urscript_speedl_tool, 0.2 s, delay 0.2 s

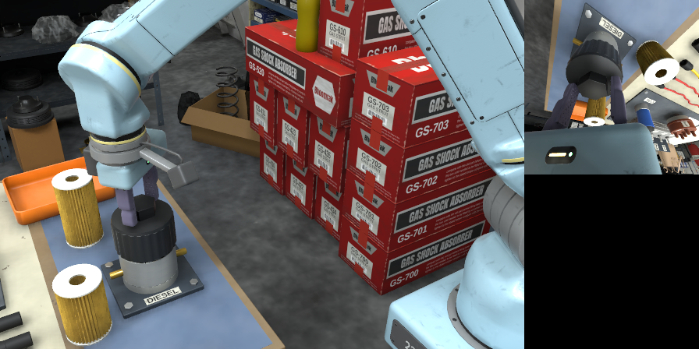R -167 391 545, 0 100 0, -29 0 -96, 50. Base. Camera 524, 0 52 85, 100 0 0

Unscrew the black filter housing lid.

speedl(in_tool([-0.048, -0.010, 0.001, 0.00, 0.00, 2.03]), a=5)
rq_move(78)
set_base([0.000, 0.000, 0.00])
